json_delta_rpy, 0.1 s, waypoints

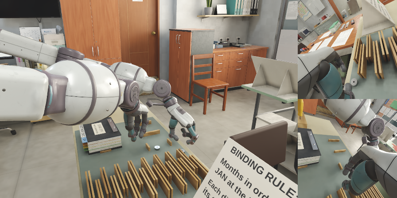R 712 145 936, -3 6 -100, 48 87 3, 14, tips 21 41 153, 33 75 154, 9 75 154. L 912 233 843, 4 -4 -100, -77 63 -6, 22, tips 24 -28 133, 25 -88 135, 8 -54 93. Base. Camera 751 -590 1351, 2 94 -34, 100 -2 -2

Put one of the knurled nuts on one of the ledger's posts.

{"right": {"position": {"x": -1.0, "y": 0.1, "z": 0.0}, "rotation": {"roll": 0.3, "pitch": -0.4, "yaw": -0.4}, "grip": 0.12, "index": {"index_x": 0.0, "index_y": 0.2, "index_z": 0.0}, "middle": {"middle_x": 0.0, "middle_y": -0.4, "middle_z": -1.1}}, "left": {"position": {"x": 7.3, "y": -2.4, "z": -31.7}, "rotation": {"roll": 0.4, "pitch": -0.4, "yaw": 0.4}, "thumb": {"thumb_x": 0.1, "thumb_y": 0.2, "thumb_z": -0.3}, "index": {"index_x": -0.1, "index_y": -0.3, "index_z": -0.3}, "middle": {"middle_x": 0.2, "middle_y": -0.3, "middle_z": -0.3}}, "base": {"forward": -0.9, "left": 0.3, "turn_left": 0.0}}
